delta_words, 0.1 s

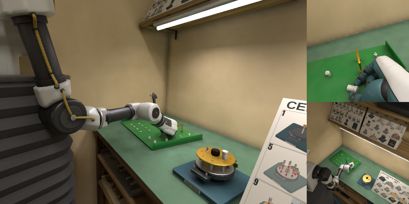R 74 301 814, -10 71 70, 100 7 7, 6, tips 16 31 124, 15 61 125, 7 44 69, -10 41 62, -22 40 56. Base. Camera 323, 1 19 98, 100 -4 0

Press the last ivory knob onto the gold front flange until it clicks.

R left 1 down 1 tipaway 0 open 1t500499500i500500500m500500500r500500500l500500500 B500500500
